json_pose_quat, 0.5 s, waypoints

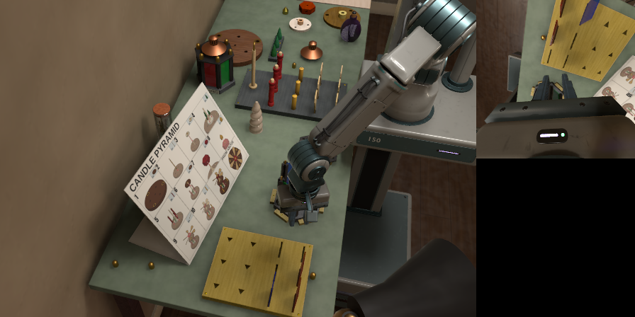R 490 -229 164, -1 0 -100, 39 -92 0, 25. Base. Camera 1154 -212 1145, -63 -16 -76, -24 97 0
{"arm": {"position": [0.490, -0.229, 0.164], "rotation": [0.001, -0.980, -0.199, 0.004], "gripper": 0.025}, "base": [0.000, 0.000, 0.000]}

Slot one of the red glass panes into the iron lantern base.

{"arm": {"position": [0.558, -0.206, 0.139], "rotation": [-0.002, -1.000, -0.023, 0.004]}}
